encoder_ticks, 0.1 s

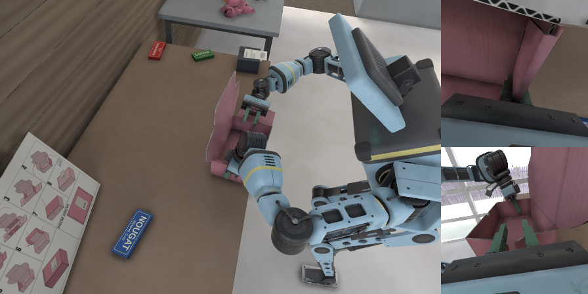R joints 97 53 -81 97 -9 40 -109, 537 -106 863, 11 99 -5, 99 -11 10, 31. L joints 119 33 -89 101 -111 81 -117, 580 124 812, 32 -4 -95, 12 99 0, 8. Torso joints 302. Base. Camera 525 801 1762, 8 -64 -77, -98 -20 6
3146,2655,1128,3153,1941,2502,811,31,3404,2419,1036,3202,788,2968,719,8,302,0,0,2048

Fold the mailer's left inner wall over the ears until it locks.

3138,2648,1122,3140,1938,2504,808,33,3392,2412,1026,3189,777,2956,718,9,301,0,0,2048
